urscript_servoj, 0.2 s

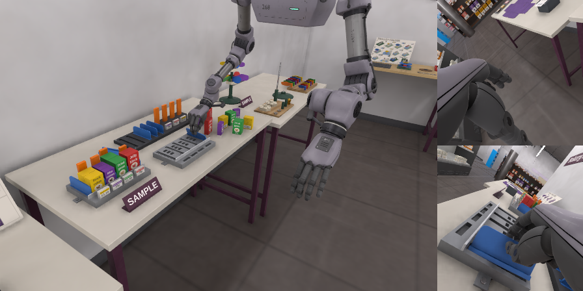R joints -39 17 99 86 -9 -72, 241 -284 57, 33 13 -94, 93 15 34, 0, tips 17 56 118, 23 74 126, 5 68 127, -12 42 56, -27 39 52. L joints 0 21 100 19 -62 4, 490 387 221, 0 0 -100, -100 0 0, 96, tips 15 12 123, 26 -105 124, 5 -106 125, -16 -106 122, -40 -102 103. Torso joints 740. Base. Camera 1128 608 660, -67 -57 -47, -66 75 4
servoj([-0.6749, 0.2908, 1.7196, 1.5008, -0.1569, -1.2500]) # right
rq_move(255) # right
set_thumb([0.017, 0.056, 0.118]) # right
set_index([0.023, 0.074, 0.126]) # right
set_middle([0.005, 0.068, 0.127]) # right
set_ring([-0.012, 0.042, 0.056]) # right
set_little([-0.027, 0.039, 0.052]) # right
servoj([-0.0019, 0.3688, 1.7424, 0.3313, -1.0844, 0.0698]) # left
rq_move(0) # left
set_thumb([0.015, 0.012, 0.123]) # left
set_index([0.026, -0.105, 0.124]) # left
set_middle([0.005, -0.106, 0.125]) # left
set_ring([-0.016, -0.106, 0.122]) # left
set_little([-0.040, -0.102, 0.103]) # left
set_torso([0.740])
set_base([0.000, 0.000, 0.0000])

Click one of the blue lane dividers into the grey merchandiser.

servoj([-0.7154, 0.3089, 1.7596, 1.5157, -0.1403, -1.2534]) # right
set_thumb([0.018, 0.065, 0.113]) # right
set_index([0.021, 0.055, 0.121]) # right
set_middle([0.005, 0.051, 0.120]) # right
set_little([-0.027, 0.040, 0.051]) # right
servoj([-0.0111, 0.3666, 1.7476, 0.3290, -1.0829, 0.0717]) # left
set_base([0.000, 0.000, -0.0001])
